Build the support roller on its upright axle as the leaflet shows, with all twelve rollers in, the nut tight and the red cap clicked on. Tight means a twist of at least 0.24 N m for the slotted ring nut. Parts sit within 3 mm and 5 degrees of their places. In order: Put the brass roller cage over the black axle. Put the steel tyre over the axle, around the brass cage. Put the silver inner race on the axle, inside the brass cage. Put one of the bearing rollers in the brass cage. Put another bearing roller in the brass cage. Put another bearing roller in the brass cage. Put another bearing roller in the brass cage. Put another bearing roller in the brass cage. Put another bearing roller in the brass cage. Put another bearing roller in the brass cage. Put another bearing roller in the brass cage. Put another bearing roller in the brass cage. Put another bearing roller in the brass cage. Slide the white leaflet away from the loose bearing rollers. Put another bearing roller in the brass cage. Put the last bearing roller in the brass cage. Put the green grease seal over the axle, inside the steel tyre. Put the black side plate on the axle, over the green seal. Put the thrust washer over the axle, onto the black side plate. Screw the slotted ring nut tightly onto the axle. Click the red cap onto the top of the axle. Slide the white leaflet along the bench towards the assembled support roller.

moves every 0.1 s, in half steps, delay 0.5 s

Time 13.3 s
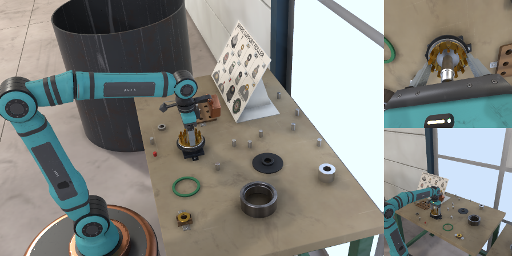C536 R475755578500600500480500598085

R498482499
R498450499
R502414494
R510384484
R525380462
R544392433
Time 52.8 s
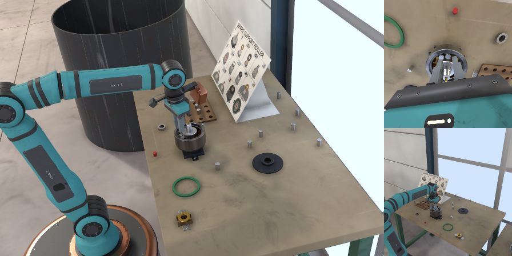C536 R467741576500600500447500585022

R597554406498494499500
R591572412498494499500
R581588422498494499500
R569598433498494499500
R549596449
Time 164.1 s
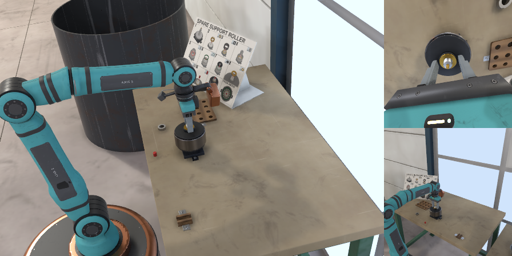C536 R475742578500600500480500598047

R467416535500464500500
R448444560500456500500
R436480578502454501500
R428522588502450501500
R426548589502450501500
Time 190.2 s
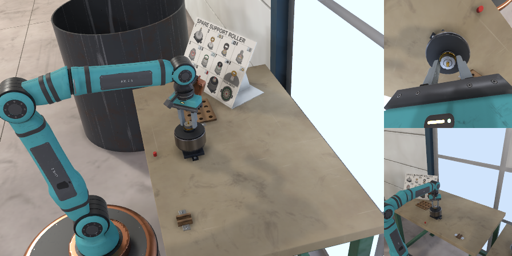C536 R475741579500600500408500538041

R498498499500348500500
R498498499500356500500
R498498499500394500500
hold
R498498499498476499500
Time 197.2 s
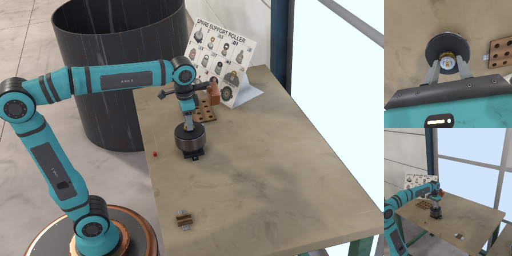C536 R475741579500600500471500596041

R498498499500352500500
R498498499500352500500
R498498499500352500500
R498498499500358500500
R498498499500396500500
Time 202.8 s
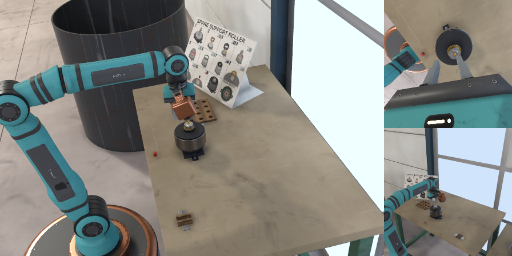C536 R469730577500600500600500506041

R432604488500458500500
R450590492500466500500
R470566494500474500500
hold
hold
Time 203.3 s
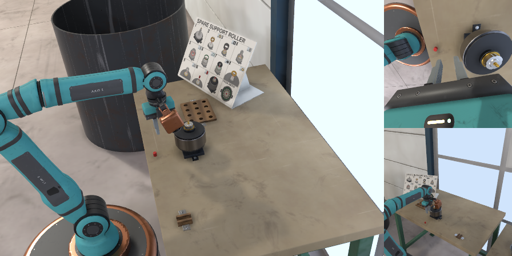C536 R449745574501600500593499536028

R498504499
hold
hold
hold
R499510502
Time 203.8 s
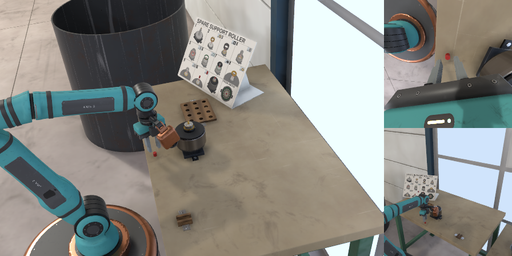C536 R440761573501600500583500556028

R499522502
R499530502499500502500
R499528502
R500520500
R500512500
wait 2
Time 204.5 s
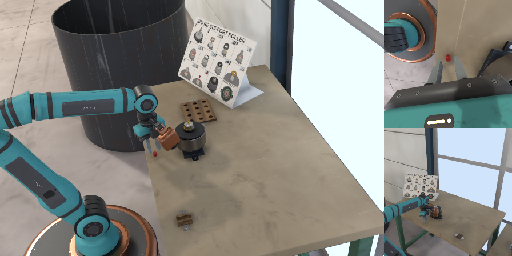C536 R440763573501600500582500557028

hold
R498498499500500500472
hold
hold
hold
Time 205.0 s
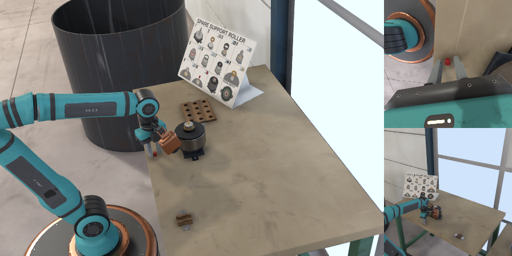C536 R440767573500600500582500557028

R500484500
R502456501500496500500
R512420502501494498500
R526392505501490498500
R546378507500486500500
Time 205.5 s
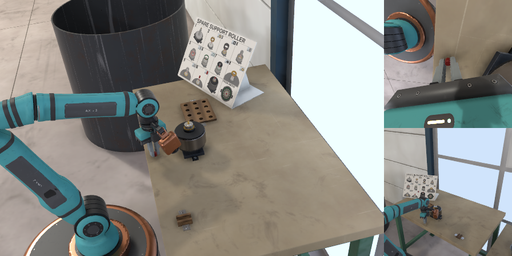C536 R440767573500600500582500557013

R566378510500484500500
R586386514499484502500
R602398516500484500500
R614414518500484500500
R623432518500484500500
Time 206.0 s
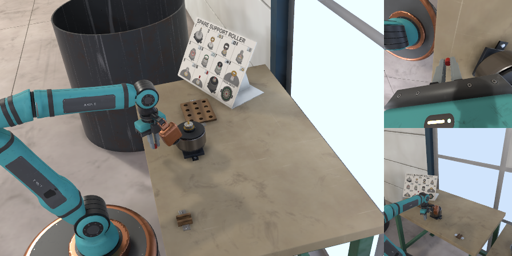C536 R442756573501600500580500560012

R614456518500486500500
R595484513500488500500
R564502509
hold
hold
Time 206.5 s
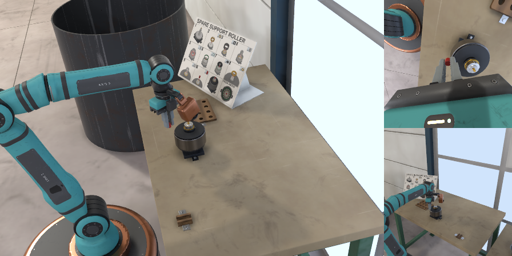C536 R460735576500600500573500568012

hold
hold
R500508500
R500516500
R500522500
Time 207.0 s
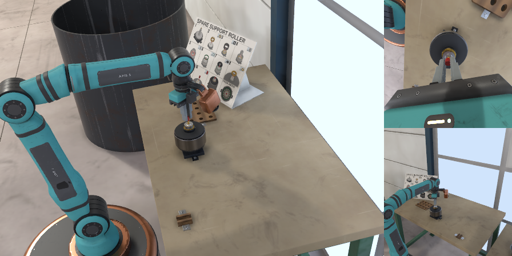C536 R475733578500600500569500572012

R498520499
R498518499
R498516499
hold
hold
R500502500
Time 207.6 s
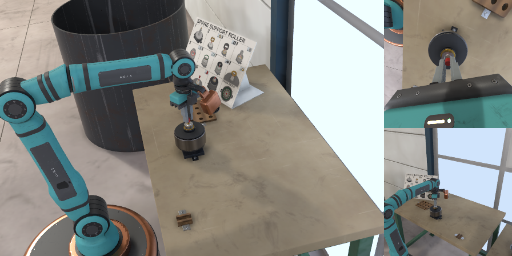C536 R475735578500600500569500572012

R500496500
R500494500
hold
hold
hold
R498498499500500500500
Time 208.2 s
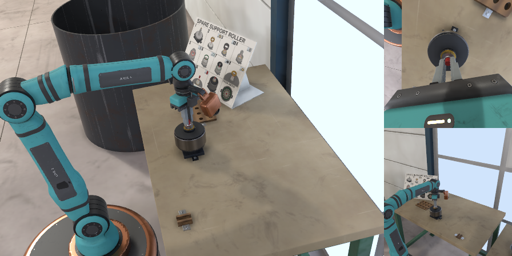C536 R475736578500600500569500572012

hold
hold
hold
R498498499500500500513
hold
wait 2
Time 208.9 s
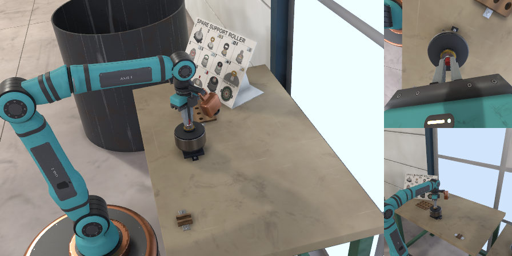C536 R475736578499600499569501572012

R499490502503498499500
R501470504504492501500
R507452511509482503500
R518450523514472509500
R529458533518464510500
R536472542521458513500
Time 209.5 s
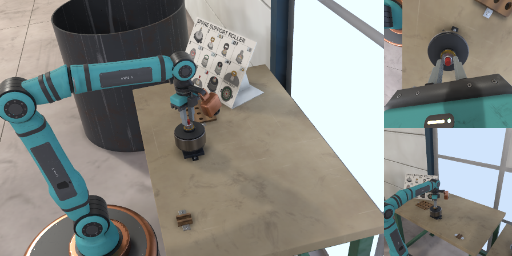C536 R475736578499600499569501572025

R537478546523456512510
R538482549524454510500
R540486550527456509500
R540488550527456509500
R541490548527456509500
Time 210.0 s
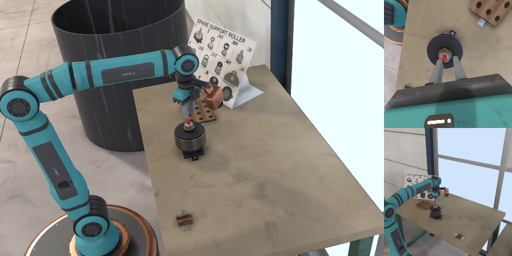C536 R478730581496600505560498580025

R541490548529456508500
R541492548530458506500
R541492548532458505500
R541494548533458503500
R543494548533460503500
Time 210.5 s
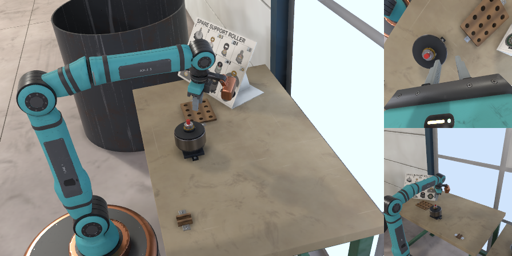C536 R485726591485597518533488594035

R542494550534460501500
R542494550534462501500
R540494550536462500500
R541494548537462498500
R541496548537462498500
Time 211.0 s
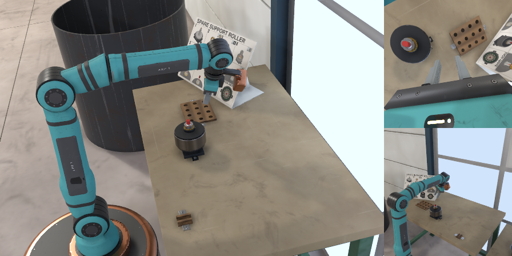C536 R494725600474592530506470595035

R541494548537464496500
R541496548539466496500
R543494548540466494500
R541496548542468495500
R543496548542468493500
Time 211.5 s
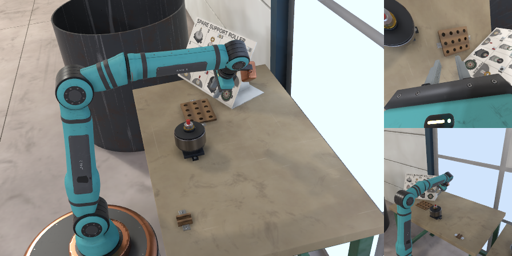C536 R502724610464583542482450584035

R541496548543470491500
R543494548543470491500
R543496548544472489500
R543496548544474489500
R542496546544474489500
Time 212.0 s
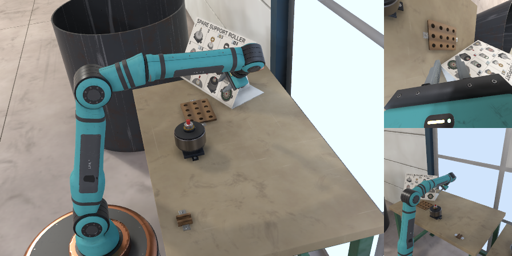C536 R511724619455573552462432562035

R542494546544476488500
R542496546546476488500
R543496548546478488500
R543496548546480488500
R543498548547482486500
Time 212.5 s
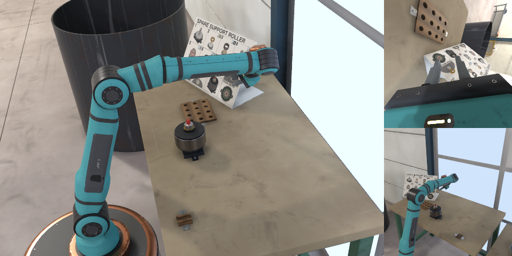C536 R519723629447559561447421531035

R542496546548482484500
R542498546549484485500
R542498546549486485500
R543498548549488485500
R541500548548488484500
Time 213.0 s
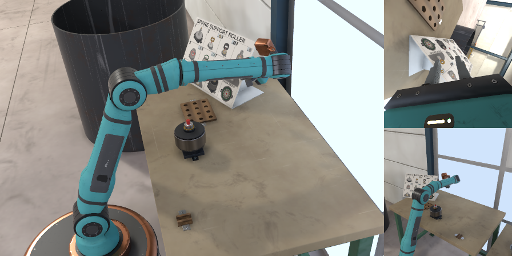C536 R528723638441545567438421498035

R537500546546490484500
R531502538541492486500
R519502525
hold
hold
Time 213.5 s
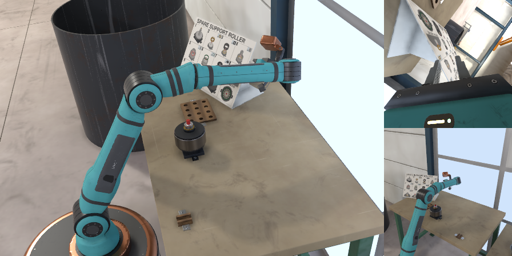C536 R536723647437528572433434467035

hold
R498496499502500501500
hold
R499496497
hold
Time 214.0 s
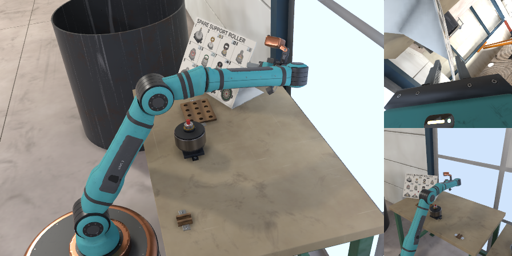C536 R542724654435516574430450450035

hold
hold
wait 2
R486500510
R475502525
R461504540
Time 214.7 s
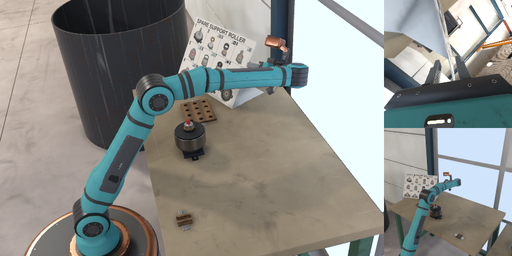C536 R542724655435515575430450449035

R454506548
R461506542
R468504531500500500476
R479502518
R488500511
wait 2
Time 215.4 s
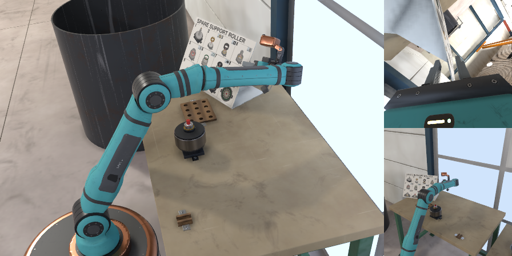C536 R537725661435515574430450449035

R499496497500500500488
hold
R499498496
R503496486500504500500
R505496472500508500500
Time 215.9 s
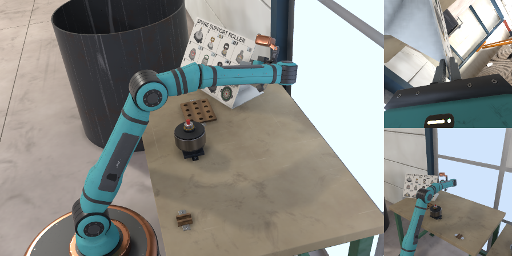C536 R534726664435515574430450449011

R512496453500514500500
R517496438500520500500
R519494426500522500500
R521496420500524500500
R521496420500526500500
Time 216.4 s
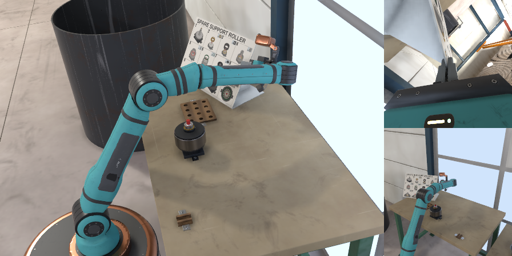C536 R534725664435515575430450449003

R521496420500526500500
R520496422500526500500
R520496422500526500500
R519496426500526500500
R517496432500524500500
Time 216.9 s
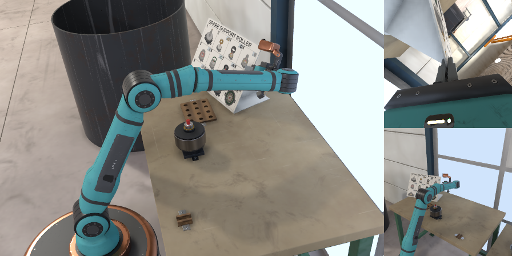C536 R538725651446515583424450460003

R513496443500520500500
R508496456500514500500
R505498474500510500500
hold
hold
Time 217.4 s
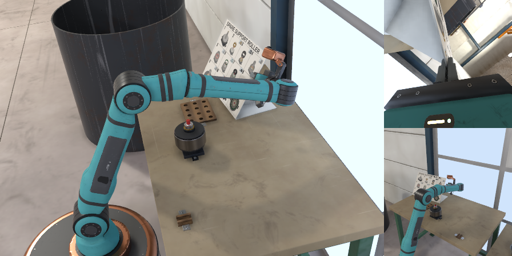C536 R542725637462515591417450474003

hold
R498496499500500500527
hold
hold
hold
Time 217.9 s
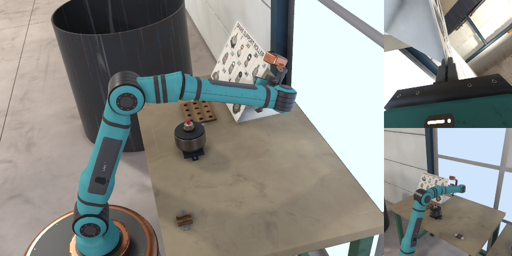C536 R544725630470515594416450481003

R499498497
R506494477
R514490452
R522486423
R527484408500500500530
R526484412
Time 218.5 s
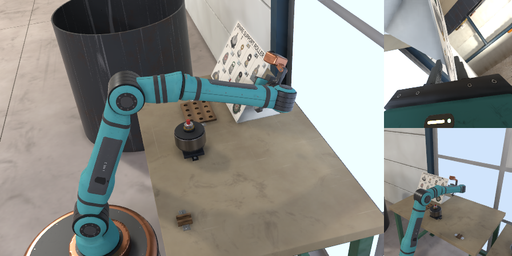C536 R544725630470515594416450481030

R520486429
R511490455
R506494477
hold
hold
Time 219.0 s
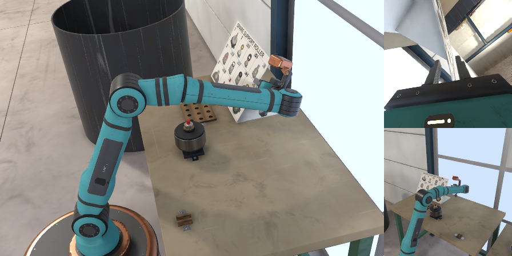C536 R548723618470515594416450481047

hold
hold
hold
hold
hold
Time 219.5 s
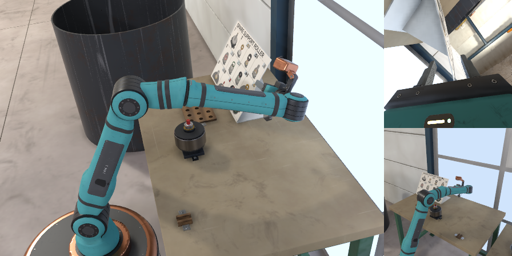C536 R550722611470515594416450481060

R497498503
hold
hold
hold
hold
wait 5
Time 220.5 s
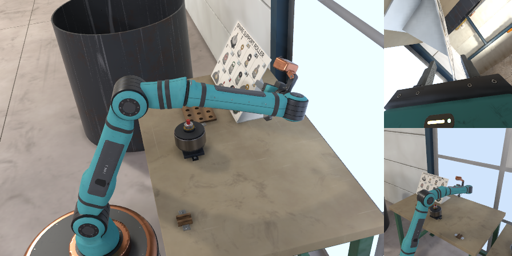C536 R550722611470515594416450481060

hold
hold
hold
hold
hold
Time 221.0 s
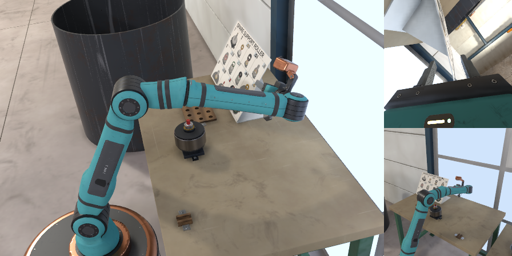C536 R550722611470515594416450481060

done
